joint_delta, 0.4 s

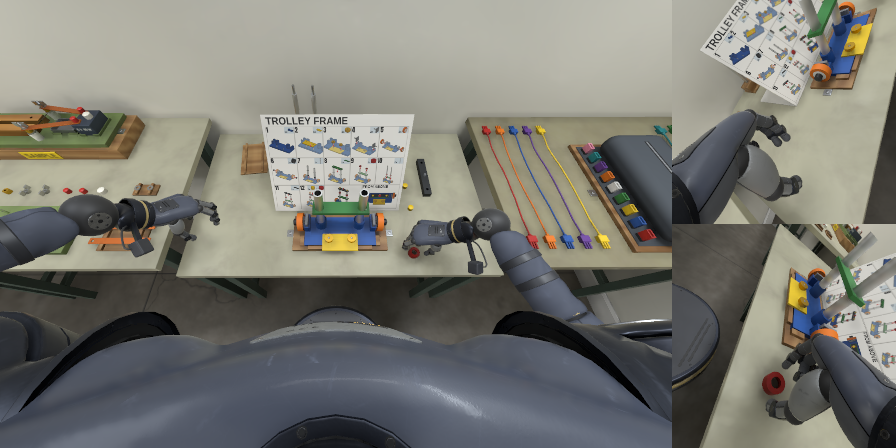R joints -8 42 -12 108 71 -68 -61, 360 -244 30, 0 0 -100, 26 97 0, 31, tips 15 15 125, 15 78 126, 6 43 74, -10 40 66, -21 39 60. L joints 74 92 -107 120 84 -25 -17, 380 350 143, 0 0 -100, -76 65 0, 50, tips 15 -14 125, 24 -79 125, 7 -80 125, -10 -40 66, -22 -39 60. Torso joints 720. Base. Head 0 63. Camera 113 0 691, 45 0 -89, 0 -100 0

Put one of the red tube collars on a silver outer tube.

R498489493474502518472499t500500499i500500500m501500500r500500501l500500500 L500499500500499500501501t500500500i500499500m500500500r500500500l500500500 B500500500
